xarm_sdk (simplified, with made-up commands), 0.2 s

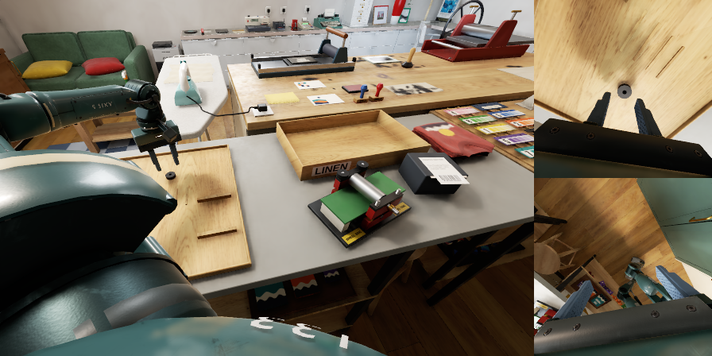R 319 -362 1093, -2 0 -100, -85 -53 2, 110. L 292 631 901, -2 1 -100, -97 23 2, 43. Base. Head 41 42. Camera 92 55 1321, 56 49 -67, 66 -75 0
right.set_servo_cartesian([318.5, -361.9, 1093.4, 179.1, 0.3, -58.2])
right.set_gripper_position(850)
left.set_servo_cartesian([292.4, 631.0, 900.7, 179.0, 0.2, -103.6])
left.set_gripper_position(330)
base.move(0.0, 0.0, 0.0)
head.move(41.3, 42.1)

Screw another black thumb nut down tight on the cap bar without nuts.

right.set_servo_cartesian([318.5, -361.7, 1093.4, 179.1, 0.3, -58.2])
left.set_servo_cartesian([290.1, 629.0, 875.7, 179.1, 0.3, -103.4])
